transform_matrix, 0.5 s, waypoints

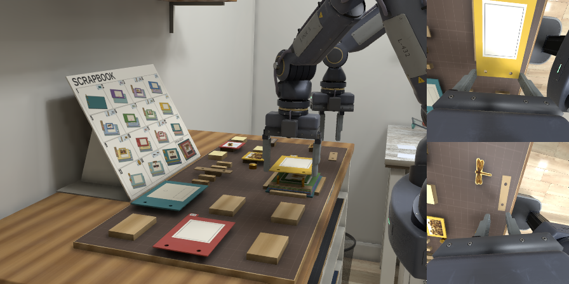R 351 -279 81, 0 1 -100, -96 -28 0, 34. L 392 61 73, 0 1 -100, -100 -1 0, 94. Base. Camera 190 1128 374, 33 -92 -22, -94 -34 1
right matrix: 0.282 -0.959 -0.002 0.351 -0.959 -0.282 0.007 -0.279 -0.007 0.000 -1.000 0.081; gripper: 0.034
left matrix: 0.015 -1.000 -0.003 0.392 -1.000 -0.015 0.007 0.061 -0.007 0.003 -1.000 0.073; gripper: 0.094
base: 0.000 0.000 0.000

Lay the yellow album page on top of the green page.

right matrix: 0.078 -0.997 -0.003 0.344 -0.997 -0.078 -0.001 -0.320 0.000 0.003 -1.000 0.050
left matrix: 0.019 -1.000 0.003 0.393 -1.000 -0.019 0.001 0.058 -0.001 -0.003 -1.000 0.069; gripper: 0.085
